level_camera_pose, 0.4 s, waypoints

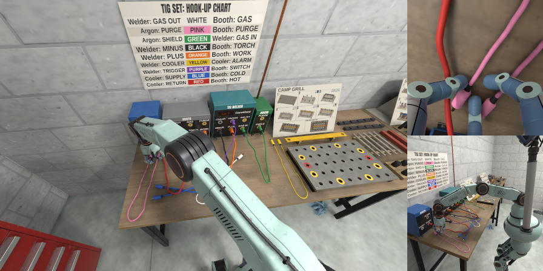R -262 667 472, 1 100 7, -100 0 6, 25, tips 0 -20 146, 18 11 146, -18 10 146. Base. Head -8 46. Camera 685, 0 72 69, 100 0 0
R435667368501600507400500506025t500500500i500500500m500500500 B500500500 E500500

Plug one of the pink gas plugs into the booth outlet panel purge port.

R435667368500600507400500506025t500499500i501500500
